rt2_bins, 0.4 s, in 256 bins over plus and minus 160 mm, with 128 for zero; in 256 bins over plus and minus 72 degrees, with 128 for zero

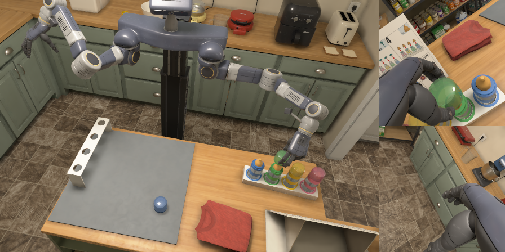R 257 -544 406, 0 0 -100, 58 -82 0, 96, tips 15 -12 123, 21 106 124, 4 106 125, -13 107 122, -28 104 102. L 450 593 204, -4 -21 -98, -98 17 0, 48, tips 15 -15 124, 23 -78 125, 6 -78 125, -10 -42 56, -22 -41 51. Base. Camera 1207 254 1113, -68 -7 -73, -17 98 7

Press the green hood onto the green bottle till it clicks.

0 128 128 128 128 128 128 0 128 128 128 128 128 128 128 128 128 128 128 128 128 128 128 127 132 124 128 128 128 167 128 128 128 128 128 128 128 128 128 128 128 128 128 128 128 128 128 128
